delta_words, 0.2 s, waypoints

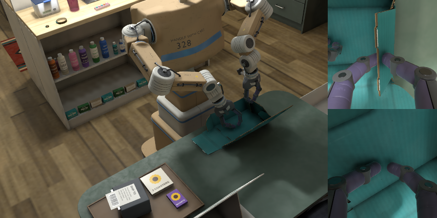R 224 1176 1269, 46 89 -4, 87 -44 20, 8, tips 0 -10 144, 0 14 147. L 307 1079 1325, 12 99 8, 82 -15 55, 0, tips 0 7 145, 0 -7 147. Base. Camera 1196, -6 64 77, 100 9 0

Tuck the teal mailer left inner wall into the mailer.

R down 10 tipaway 0 open 25t500476507i500500500 L up 2 tipaway 0 open 1t500484491i500527483 B500500500
